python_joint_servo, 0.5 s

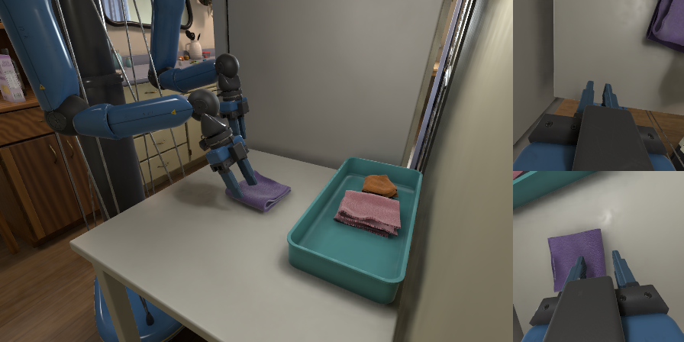R joints -31 -2 103 -8 -76 36, 470 -12 857, 43 11 -90, -5 -99 -14, 50. L joints -3 -27 134 -1 -96 2, 301 209 892, 18 0 -98, -1 -100 0, 20. Torso joints 732. Base. Camera 824 -530 1218, -47 76 -45, 85 53 0
right.servo_j([-0.547, -0.031, 1.797, -0.135, -1.329, 0.632])
right.gripper.move(0.050)
left.servo_j([-0.045, -0.475, 2.335, -0.012, -1.684, 0.036])
left.gripper.move(0.020)
torso.move(0.732)
base.move(0.000, 0.000, 0.000)

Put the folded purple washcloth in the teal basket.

right.servo_j([-0.595, -0.023, 1.702, -0.190, -1.264, 0.768])
